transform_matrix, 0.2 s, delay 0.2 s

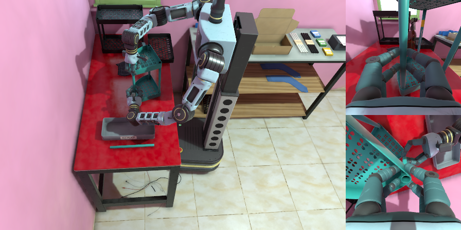R 462 69 274, 0 0 -100, 30 96 0, 2, tips 18 -10 130, 19 9 131, -19 8 130, -19 -14 130. L 462 78 131, 11 -99 0, -99 -11 0, 8, tips 19 12 130, 19 -12 131, -19 -12 131, -19 12 130. Base. Camera 269 1124 1266, -3 -61 -79, -100 -3 6
right matrix: -0.955 0.295 0.001 0.462 0.295 0.955 0.004 0.069 0.000 0.004 -1.000 0.274; gripper: 0.002; thumb: 0.018 -0.010 0.130; index: 0.019 0.009 0.131; middle: -0.019 0.008 0.130; ring: -0.019 -0.014 0.130
left matrix: -0.002 -0.994 0.107 0.462 -0.002 -0.107 -0.994 0.078 1.000 -0.002 -0.002 0.131; gripper: 0.008; thumb: 0.019 0.012 0.130; index: 0.019 -0.012 0.131; middle: -0.019 -0.012 0.131; ring: -0.019 0.012 0.130
base: 0.000 0.000 0.000

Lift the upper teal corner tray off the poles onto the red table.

right matrix: -0.955 0.296 0.001 0.461 0.296 0.955 0.004 0.069 0.000 0.004 -1.000 0.276; gripper: 0.000; thumb: 0.019 0.019 0.112; index: 0.019 -0.033 0.095; middle: -0.019 -0.032 0.095; ring: -0.019 0.027 0.100
left matrix: -0.001 -0.994 0.107 0.463 -0.002 -0.107 -0.994 0.079 1.000 -0.001 -0.002 0.127; gripper: 0.000; thumb: 0.019 -0.017 0.111; index: 0.019 0.031 0.095; middle: -0.019 0.030 0.096; ring: -0.019 -0.029 0.097
